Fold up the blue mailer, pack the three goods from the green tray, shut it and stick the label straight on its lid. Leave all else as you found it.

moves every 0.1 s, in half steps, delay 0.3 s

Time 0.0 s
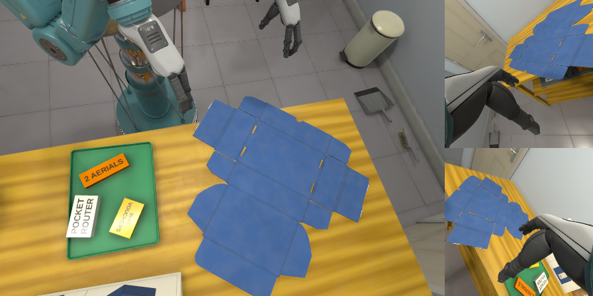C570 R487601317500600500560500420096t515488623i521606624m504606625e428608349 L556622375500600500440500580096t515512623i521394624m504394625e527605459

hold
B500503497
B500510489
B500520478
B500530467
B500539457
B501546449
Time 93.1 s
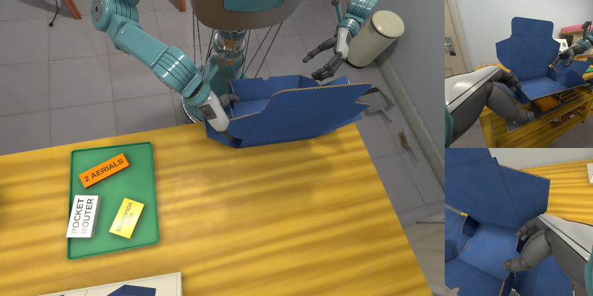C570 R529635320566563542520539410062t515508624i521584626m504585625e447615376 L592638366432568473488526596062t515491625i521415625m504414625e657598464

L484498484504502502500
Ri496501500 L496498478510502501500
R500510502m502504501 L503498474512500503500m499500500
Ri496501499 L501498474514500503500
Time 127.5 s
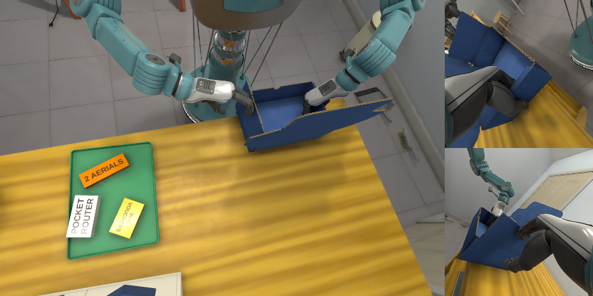C570 R527628320556582491581443486061t515509624i521584626m504585626e437612381 L594652333525595483595479523003t515468624i522450624m503450624e647601401

R527508505498492516500i501501500
R525512505496492517500
R523512504494492517500
R514510503
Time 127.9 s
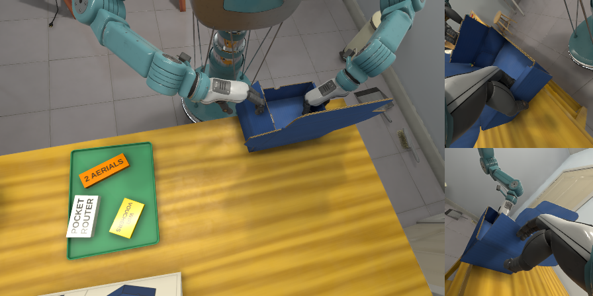C570 R532629320547588495588453492061t515509624i521585625m504585626e441610374 L594652333525595483595479523003t515468624i522450624m503450624e647601401

R506504501498498504500
Ri501501501
hold
R502502502500500502500 Lt502473490i498514493m502509495
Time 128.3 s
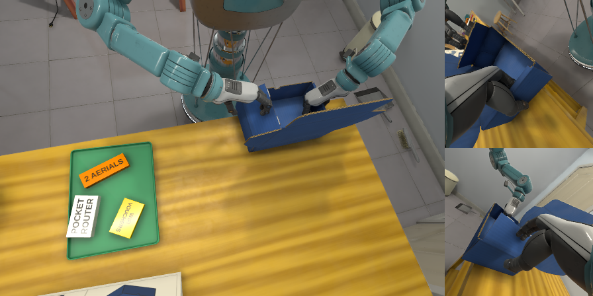C570 R536631321539592494592461497061t515509624i521584625m504585626e444609370 L594652333525595483595479523003t515468624i522450624m503450624e647601401

R512506503497496508500 L502500500t500490497i499505498m501503498
R523512504493492515500 Lt500501500i501500500m500499500
R524518503490490519500 L504500502t501501500i502499500
R520522502490490519500 L504500502t501501500i501498500m499498500
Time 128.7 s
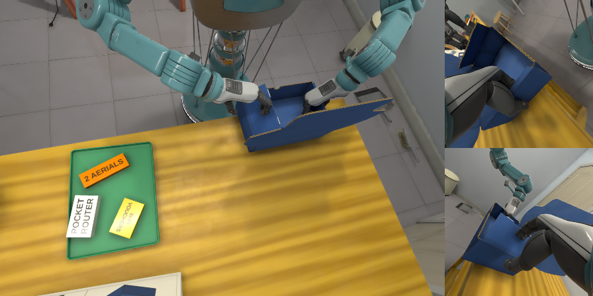C570 R536631321537593494593462497061t515509624i521585626m504585626e444609369 L594652333525595483595479523004t514469624i520450624m503450624e647601401

R518524500490490519500 L504500502t500501500i501497500m500497500
R514526499490490519500i500502499 Lt500504499i501492500m500492500
R510528499488488517500 Li500489500m500488500
R506528499488488517500 Lt501501500i499491501m501490501
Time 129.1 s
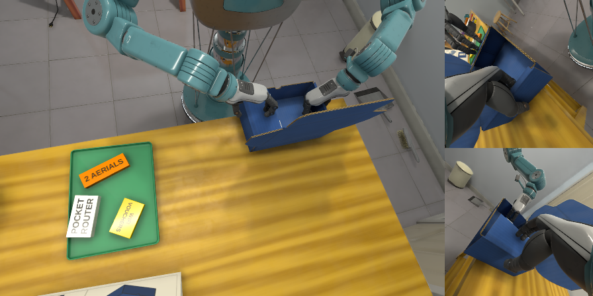C570 R540635322526596490597475506061t515509624i522584626m504585626e449608365 L595652333525595483595479523009t515472625i522447624m502448624e648601401

R502530498488488517500 Lt501497500m501495501
R498528496488488517500t500503500i500496500m500497500 Lt500496501i499499501
R493528495490488515500t500506500i500494500m500495500 Lm501500500
R491526495491490513500i500499500m501500500 Lt500498500
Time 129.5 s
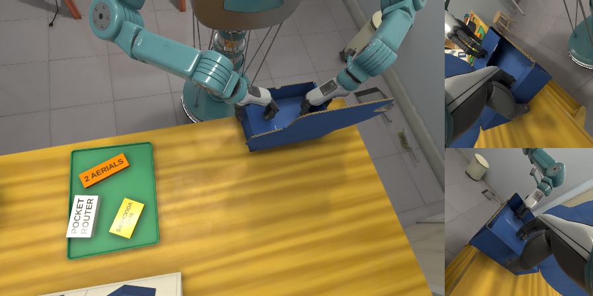C570 R542640321515597483598488516062t515509624i521586625m504584625e453608362 L595652333525595483595479523022t515474624i522437625m503436625e648601401

R492518497t500505500m500502500
Ri500497501m500499500
Rt500504500i500494501m500496500
Rt500504499i500493500
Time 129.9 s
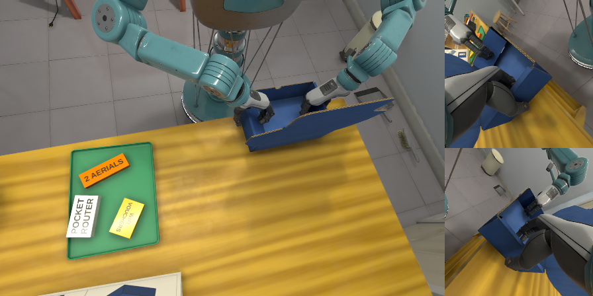C570 R540645320507597477597499524054t515514624i521583625m504582625e455607360 L595652333525595483595479523019t515471625i521437625m504436625e648601401

Rt500504500i500494500m500496500 Lt500499500i500499500
Rt500504500i500494500m500496500
R500500498t500503500i500494500 L502500500
R504500498498502500500t500504499i500494499m500497499 L504498500497500506500
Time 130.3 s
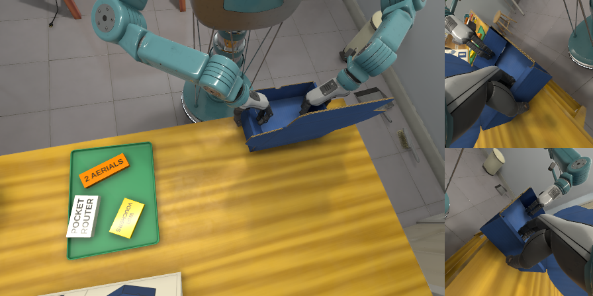C570 R540646320506597477597499524047t515518624i521580625m504579625e455607361 L595652333525595483595479523019t515471624i521437625m504436625e648601401

R508500495i500494499m500497499 L508498499495502515500
R510500495500502500500t500503500i500495500m500497500 L510498499494502519500
R510502495500502500500t500504500i500496500m500497500 L510496499494500519500
R506504497t501506500i500496500m500497500 L510496497494500519500
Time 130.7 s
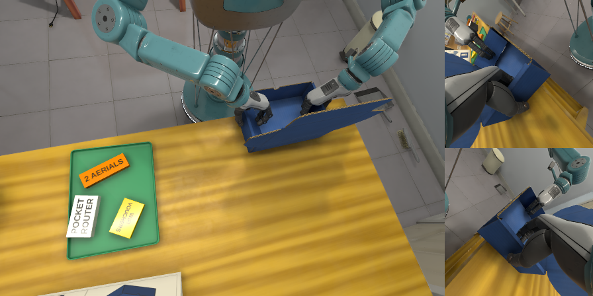C570 R540646320506597477597499523038t515522624i521575625m504575625e455607361 L596652333522596482596482523019t515470624i521436625m504436625e648601402

R502506498t501509499i500496500m500497500 L508496497494502517500
R500508498t501511498i499495499m500497499 L506498497
R500510498t501512498i499494499m500497500 L502500500498500504500
R498512498t501512498i499493499m500497500
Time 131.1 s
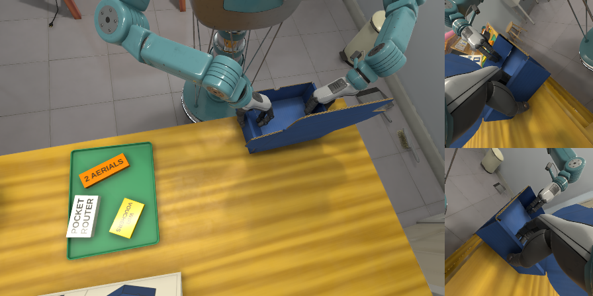C570 R542646319506597476597500523035t515522624i521572625m504572625e457607360 L597651332509597477597497523019t515470624i521436625m504436625e651602407

R498512500t501512498i500493499m500497500
R500512500t502513497i500492498m500497499
R502512500t502514497i500492498m500496499
R502512500t503514497m500496499
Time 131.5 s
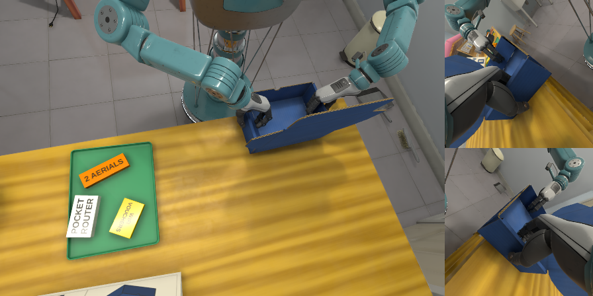C570 R541647319506597476597500522028t515526624i521569625m504568625e457607360 L597650332505597476598500522019t515470624i521436625m504436625e652602409

R502512502t503514497i499493499
R498510500t502512497i499491498m500495499
R498512500t502513497
R498512500t503514496i500489497m500494499
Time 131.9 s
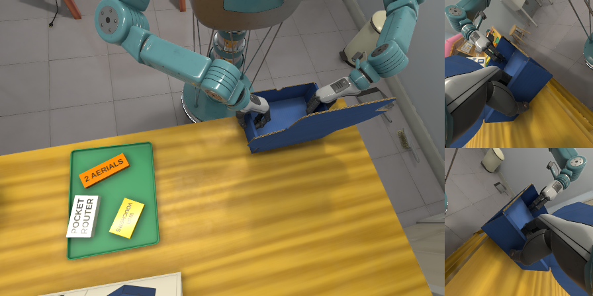C570 R541648319506597476597500523019t515532623i521566624m504565624e457608361 L597651332506597476597500522019t515470624i521436625m504436625e652602409

R496514500t503516495i500489497
R496516498t503517495i500488497m500494498
Rt503518494i500487496m500493497
R494518499
Rt504520493i499486495
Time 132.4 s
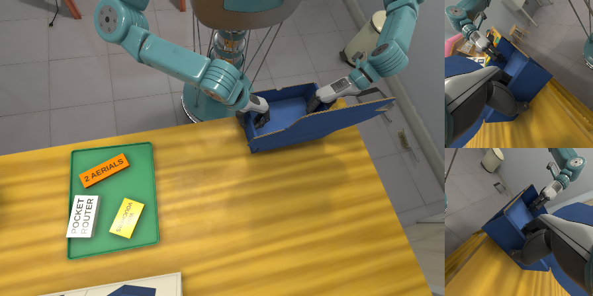C570 R541648319506597476597499523017t515532623i521565624m504564624e456608361 L597650332506597476597500522019t515470624i521436625m504436625e652602409

R494520499
R492520499t504521492i499485495m500492497
hold
R492520499t504523491i500483494m501491497
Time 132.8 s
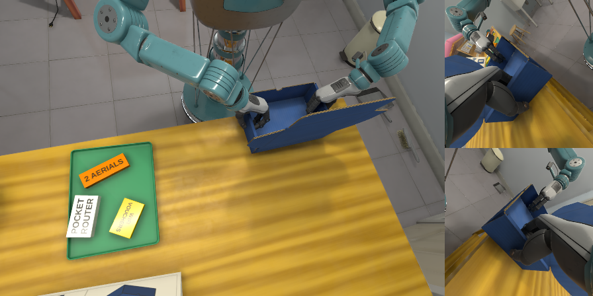C570 R540648318507597476597499523017t515533623i521565624m504564624e456608361 L598650332506597476597500522019t515470624i521436625m504436625e652602409

hold
R492520499t505524491i499482494m501490497
R490520501t505525490i499481494
R490520501
Rt504527488i499479492
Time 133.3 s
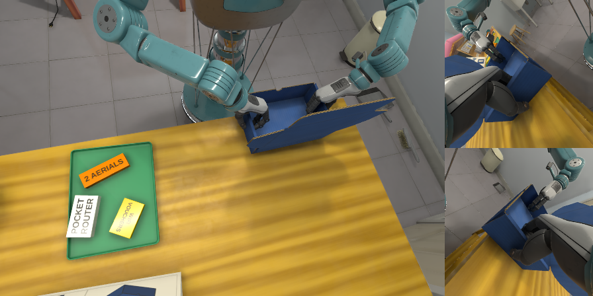C570 R540648318507597476597498523016t515533622i522565624m505565624e456608361 L597650332506597476597500522019t515470624i521436625m504436625e652602409

hold
Rt504529487i499478492m500489496
hold
hold
hold
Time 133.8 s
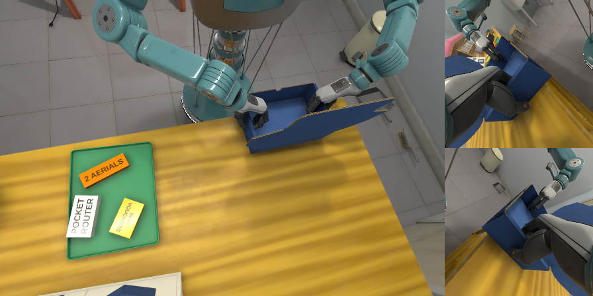C570 R540648318507597476597498523016t515534622i521565625m505565624e455608361 L597650332506597476597500522019t515470624i521436625m504436625e652602409

L500502498
hold
L498502498
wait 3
R492516501505500493500
R490514499508500485500
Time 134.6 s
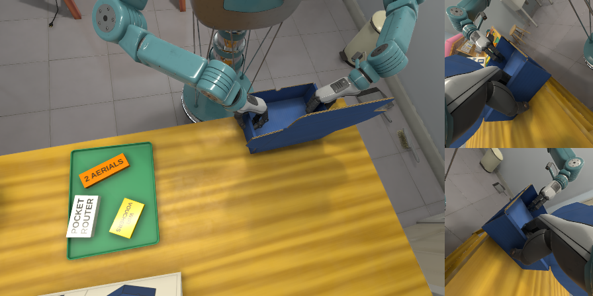C570 R540648318507597476597498522016t515534622i522565625m504564624e455608361 L597651332506597476597500522019t515470624i521436625m504436625e652602409

R490510499510498479500
R492506499510498477500
R494502499510500477500
R496500500510500479500t505525488i498478491m500488495
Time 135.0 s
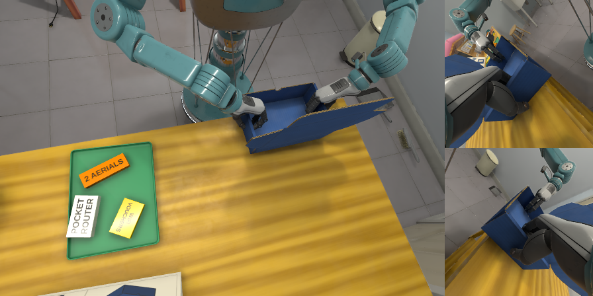C570 R539648318515597479597490522015t515535622i522565625m504565625e454609363 L597651332506597476598500522019t515470624i521436625m504436625e652602409

R498498500507500485500t505525489i497477491m500486495
R500498500
Rm500487495
hold
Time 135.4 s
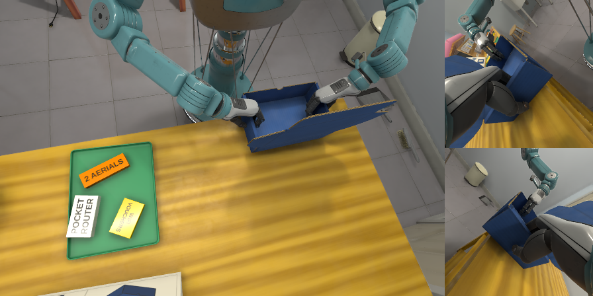C570 R538648318530594485594473521003t515542620i523560624m504562624e451611366 L597651332506597476597500522019t515470624i521436625m504436625e652602409

hold
R502500502497498512500
R504500502495498525500
R506498501491500529500
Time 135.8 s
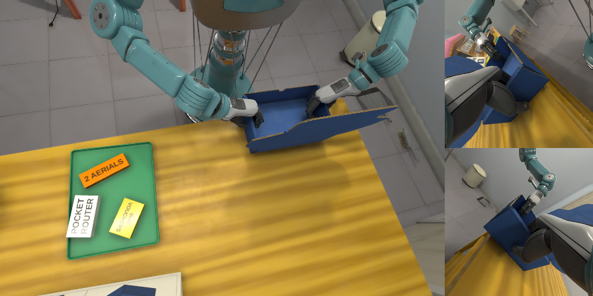C570 R538648318531594486594472521003t514541621i517559624m503560624e451611367 L597651332506597476597500522019t515470624i521436625m504436625e652602409

R504500502491502529500
R504500502491502529500t505524488i503481491m502491495
R504502502493500529500
R504502502493500529500
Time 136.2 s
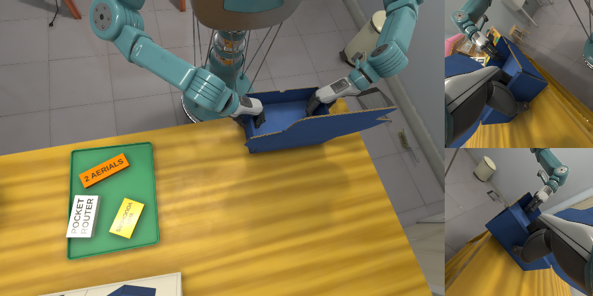C570 R539648318515597481597489523003t514540621i517558624m503559624e453609363 L597651332506597476597500522019t515470624i521436625m504436625e652602409

R504502502493500529500
R502502500494500519500t501526487i498482492m500493497
hold
hold
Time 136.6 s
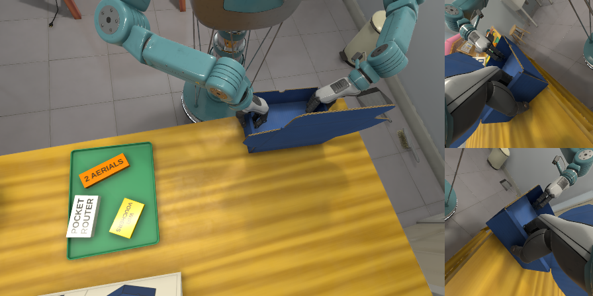C570 R539648318495597476597511522004t517539622i522558624m505557623e458606358 L597651332506597476597500522019t515470624i521436625m504436625e652602409

Lt500497500i500503500m500502500
Lt500496500i500505500m500505500
R500500500 Lt500499500i500501500m500501500
Lt501492498i500505498m500503499
R498500498 L498500498t500498500i500502500m500502500
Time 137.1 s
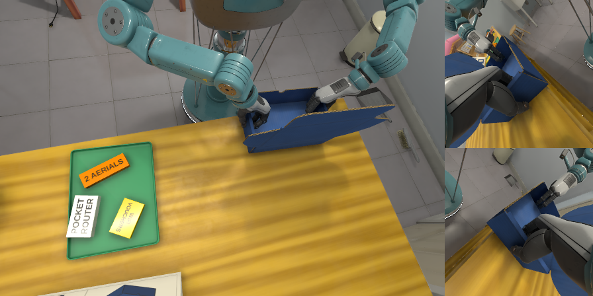C570 R539648318489596474596517522004t516539622i521558624m505557623e460605357 L597651332506597476597500522018t515469624i521436625m504436625e652602409

R491500487500498502500 L489500491502498500500t500495498i500504499m500502499
R481500476500496502500 L480500482502496500500t501489496i500507498m500503499
R477502468500496500500 L473500477500496500500t501486495i500508497m500504498
R476500466500496500500 L473500477498496500500t501489497
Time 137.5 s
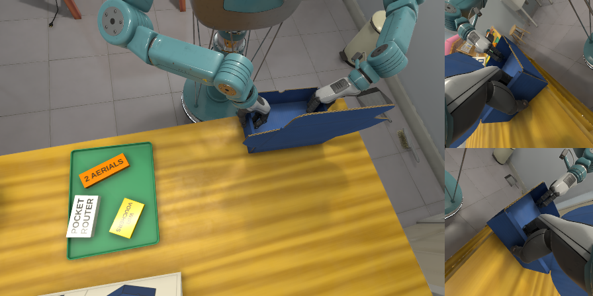C570 R539648318489596474596517522004t516539622i521558624m505557623e460605357 L597651332506597476597500522009t516465624i521441625m504440625e652602409

R478500466500496500500 L473500477498496500500
R479502468500494500500t500527487m500494498 L473500477500496500500i499506498
R477502468 L473500477500496500500t500491497i499505498m500502499
R477502470500496502500 L474500479500496500500t500492497i499503499m500502500
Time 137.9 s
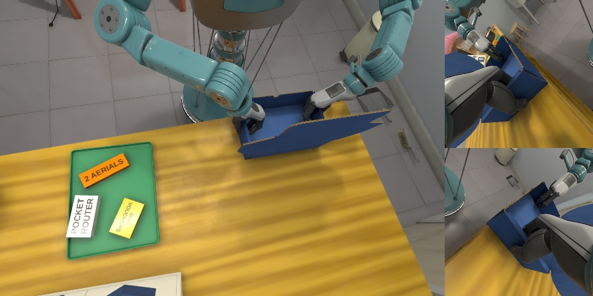C570 R534648312490596474595517525004t516539622i521558624m505557623e459603356 L593651328506597477597500525005t516463623i521443624m504442624e648603404

R486504479 L482500484500496500500t500493498m500501500
R495508492t500520491i500486495m500495498 Lt500495499i500502500
Rt500507497i500495498m500498499 Lt500498500i500501500m500500499
R498512500t500499500i500501500m500501500 Lt501500500i500500499
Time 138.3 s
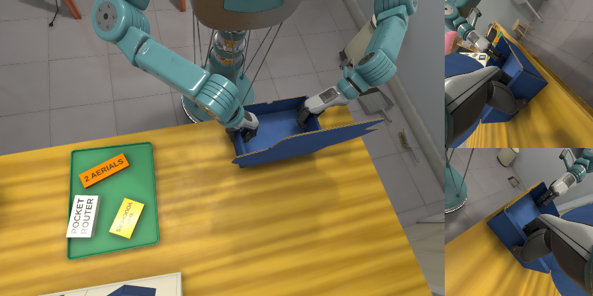C570 R530648306491596474595516528004t516539622i521558624m505557623e459601354 L587651323507597477596500528005t516463624i521444624m504442624e644604400

R498514502t500499500i499501500m500502500 Lt500501500i500499500m500499500
R496514502t500499500i500502500m500502500 Lt500501499i500498500m500498500
R498512502t500499500m500502500 Lt500502499i500497500m500497500
R498508502i500501500 Lt500506500i500494500m500494500
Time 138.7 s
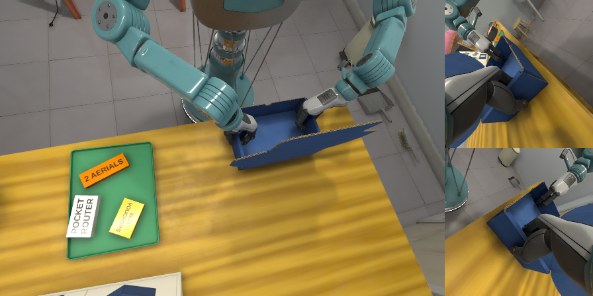C570 R529649305491596474594516528006t516538622i521559624m505558623e459601354 L587651323507597477596500529007t516465624i521443624m504442624e643604399

Lt500507501i500494501m500494501
Li500495501
Li500497501
Li500498500
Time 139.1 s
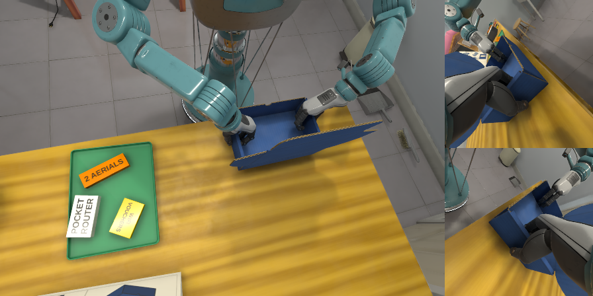C570 R529651305491596474594517528010t516536622i521561624m505560623e459602354 L586651322507597477596500529014t516468624i521440624m504438624e643604399

R500496500t500495500i500504500m500504500 L500494500t500502500i500497500m500498500
R500470500t499491501i500509500m500507501 L501468494i500497500m500497500
R500440498t499491502i500510501m500507502 L505440485t500502500
R500424498t500493501i500504501 L504426481
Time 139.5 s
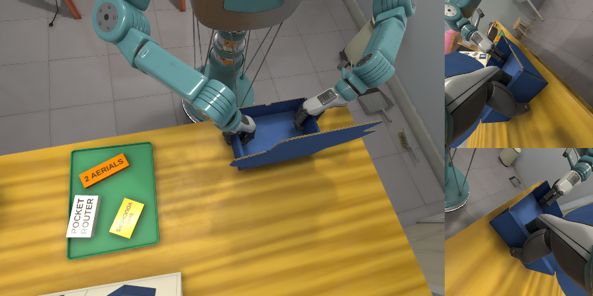C570 R529651305490596474594517528011t516536622i521562624m505561623e459602355 L587651322507597477596500529024t515473625i521434625m504434625e643604399

R498428498t500496501i500499501 L506430481502500500500
R494452497510502495500m499501500 L511450489512504503500
R487478495519506492500 L518474498525506507500
R485490493523508490500 L522486502531508509500
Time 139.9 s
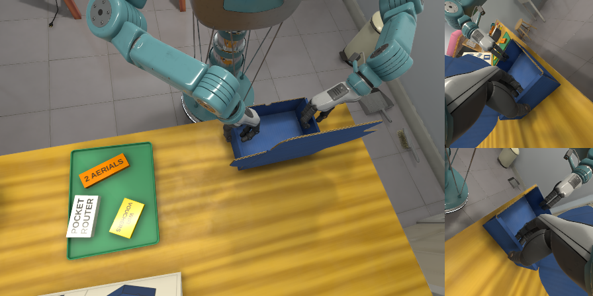C570 R529639305490596474594517528028t515526624i521571625m505568625e458598352 L587638320507597477596500529028t515475624i521431625m504431625e644600396

R485492493523506490500 L522490502531508509500
R483492496525506491500 L512494501521506506500
R485494495523506492500 L504498500
R492496497514504495500
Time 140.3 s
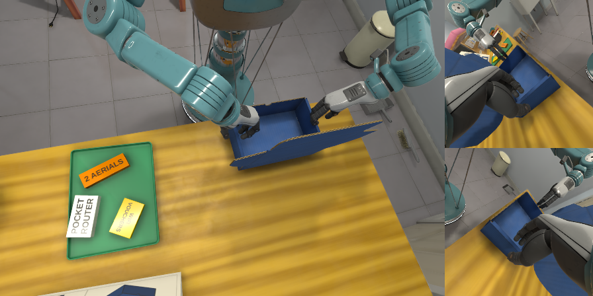C570 R526633304496599487596508526029t515525624i521569625m504569625e457596351 L591633320502600494597500524028t515475624i521431625m504431625e643595390

hold
hold
hold
R500510502 L502510500
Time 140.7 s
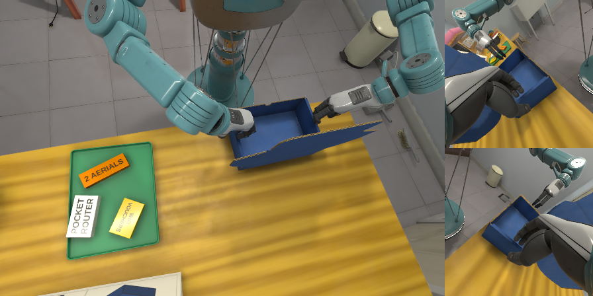C570 R524632304500600500597500524029t515525624i521568625m504569625e458595350 L592632320500600500597500522028t515475624i521431625m504431625e641594387

R500518502 L504518500
R502518502 L502518500
R502514500 L500514500
R500516498i500501500 L500516500
R498520498i500502500 L502520500
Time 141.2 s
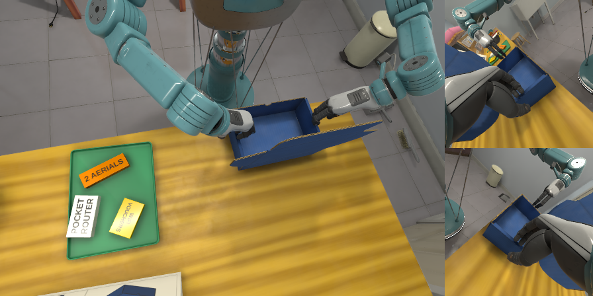C570 R524634305500600500597500524029t515525624i521568625m504569625e458596351 L592635320500600500597500523028t515475624i521432625m504431625e641594388

R498526498i500503501 L502524500i501498501
R498530498 L504530500i501497501
R496534498i501504502 L504534500m500499501
R496536498i501505502m501502501 L504536502i500496501
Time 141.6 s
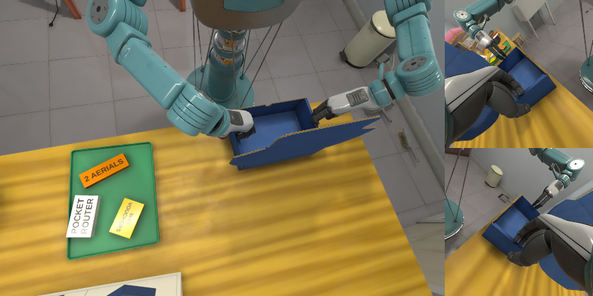C570 R525635305502600499597498524028t515525624i521566624m504568625e459596351 L592635320499600499597501523027t515475624i521433625m504431625e640595388

Ri501506502 L504536502i500495502
R494536499i500507502m500502502 Li500494502
R494536499i500508503
Rm500503502 Li500492503m500497502
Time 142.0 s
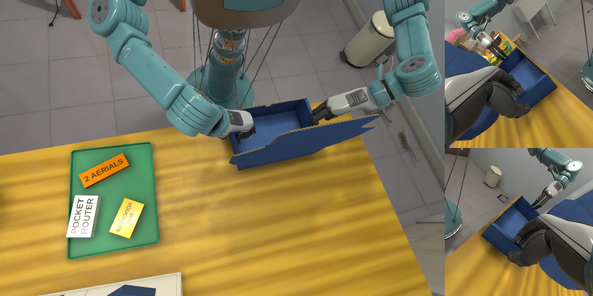C570 R525635305503600499597497523027t515525624i521565624m504568624e459596351 L592635320498600498597503523026t515475624i521434624m504433624e640595388

Ri500509503
Ri500510503 Li500491503m500496502
R496534498i500511502 L506532501i500490503
R496514498i500511502e494494499 L506512501
R496490498i500511502m500503501 L504490500i501490502
R498466500i500510502 L500466500m501499501
R498446500i500497499m500501500 L498446500i500501499
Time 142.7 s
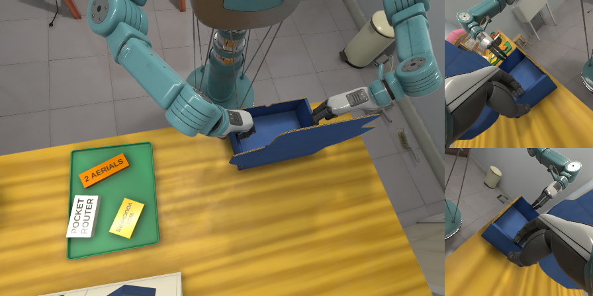C570 R525635305503600499597497524028t515525624i521566625m504569625e459596351 L592635320497600499597503523027t515475624i521434625m504432625e640595388

R500460502i500493498m500498499 L500460502i499506498m500502499
Ri500493498
Li500504499
hold
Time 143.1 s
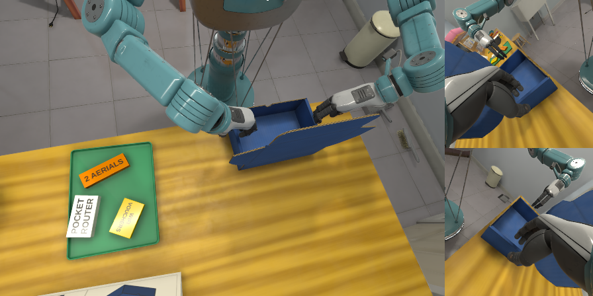C570 R524629305501600500597500524034t515525624i521576627m504571626e458593349 L592629320500600500597500523033t515475624i522425627m505429627e641593387

R492500499500502500500t500496500i500503500m500503500 L504500504500498500500t500503500i500498500m500497500
R453498497502506500500t500491500i500509500m500509500 L536498518498494502500t500509500i500491500m500492500
R411496493502512498500t500486500i500514500m500514500 L572496535496490504500t500511500i500489500m500490500e558498556
R388496490500518498500t500484500i500515500m500515500 L589494545497488506500
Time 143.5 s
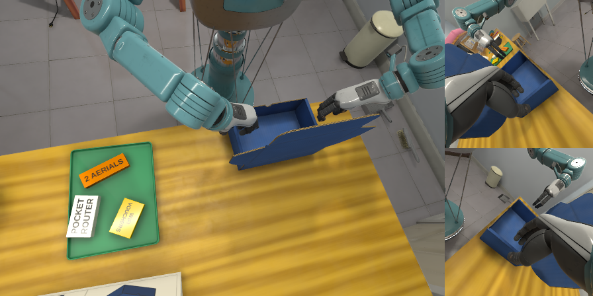C570 R524627305500600500597500524030t515525624i521569625m504569625e458592349 L593627320500600500597500523029t515475624i521431625m504430626e642592387

R385498482500522498500 L591492547499486506500
R390504471502524498500 L591496545499486506500
R395508461502522498500i500502500m500502500 L593496545499488506500
R397512454500518500500 L593494545499488506500
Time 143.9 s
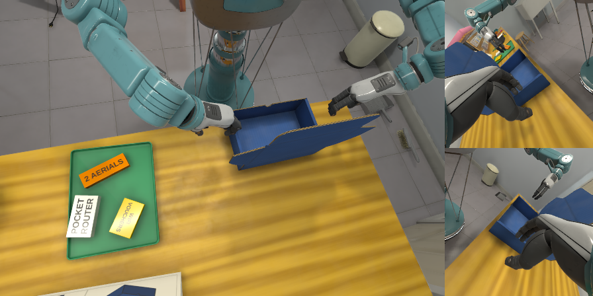C570 R509626303501600500599499515056t515512625i521583625m504583625e447592354 L605626326498600498596503529049t515485625i521421625m504421626e651591397

R405512456500512500500 L591492545499488506500
R439508470 L591494545499486506500
L591494545499486506500
L591494545497488506500
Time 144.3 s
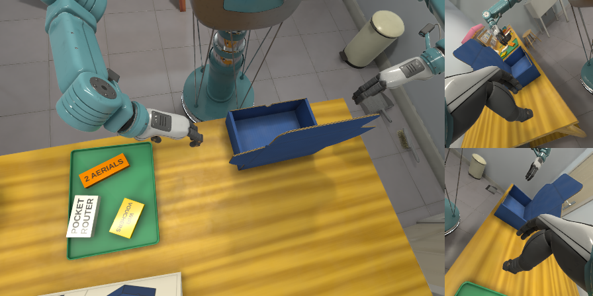C570 R486627296503600500600497500068t515505624i521588625m504588625e438589358 L624625335493600496592508538051t515487624i521420625m504420626e662589412

L591494545497488506500e522466558
L591494545499486506500
L585494541498488504500
L553498527
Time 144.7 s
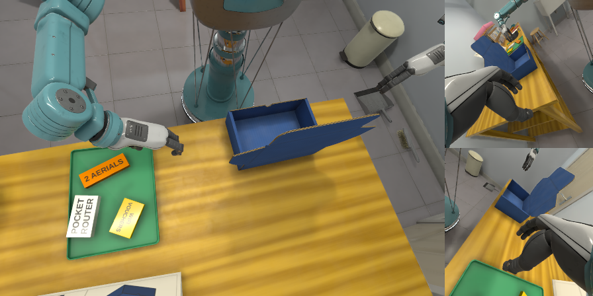C570 R478628292503600500600497498068t515505624i521588625m504588625e438588357 L643623345489599493588513546051t515487624i521420625m504420626e668585426

R500500500 L519500510500498500500
hold
hold
B500499500
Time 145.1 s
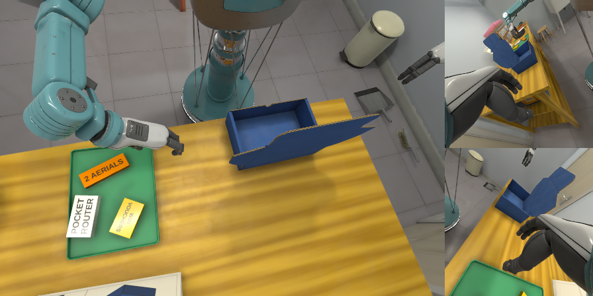C570 R479628292503600500600497498068t515505624i521588625m504588625e438588357 L659622353486599490583517553051t515487624i521420625m504420626e671579435

B503493500
B508483500
B514471500
B519460500
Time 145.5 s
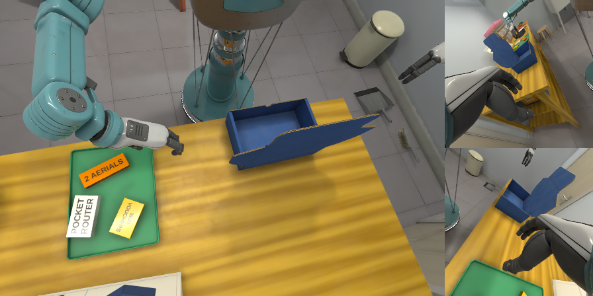C570 R478628292503600500600497498068t515505624i521588625m504588625e438588357 L660622353486599490583517553051t515487624i521420625m504420626e671579435

B523452500
B525447500
B526445500
B525445500
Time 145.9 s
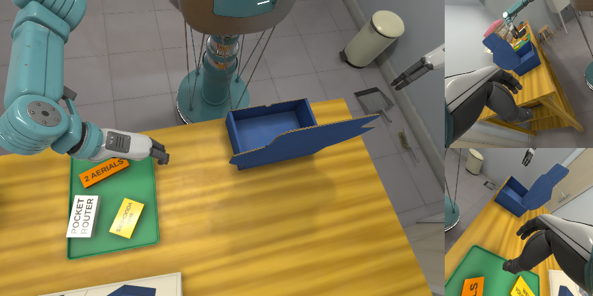C570 R468628284503600500600497498068t515505624i521588625m504588625e428588349 L650622345486599490583517553051t515487624i521420625m504420626e661579427

B524449500
B521456500
B517464500
L504500502 B512475500
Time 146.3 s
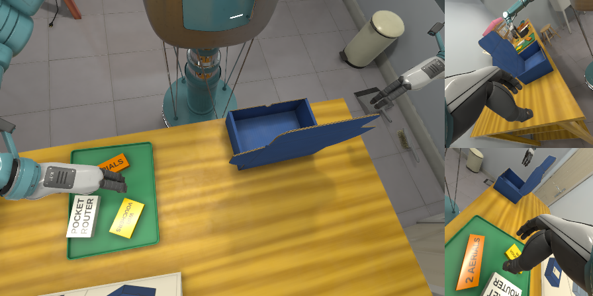C570 R447628268503600500600497498068t515505624i521588625m504588625e407588333 L628622329486599491583517553051t515487624i521420625m504420626e640579411

B506487500
hold
hold
hold
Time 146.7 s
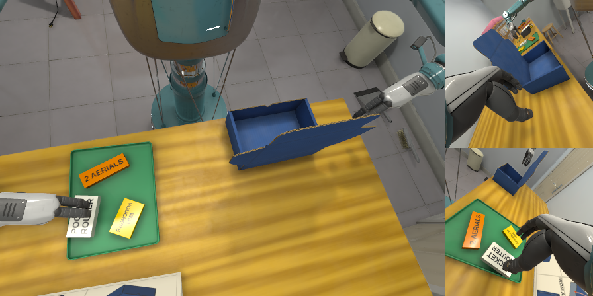C570 R433629256503600500600497498068t515505624i521588625m504588625e393588322 L614622317486599491583516553051t515487624i521420625m504420626e625579400

hold
hold
hold
hold
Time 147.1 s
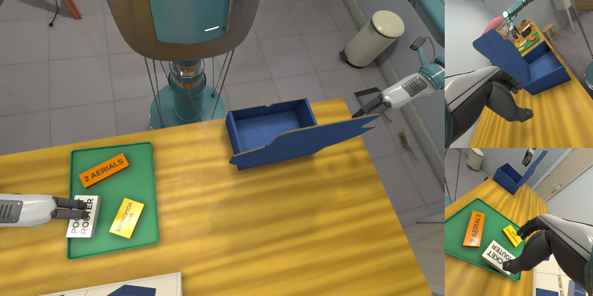C570 R433628256503600500600497498068t515505624i521588625m504588625e392588322 L614622317486599491583517553051t515487624i521420625m504420626e625579400

R502530502
R505562506
R507576507
R507572505
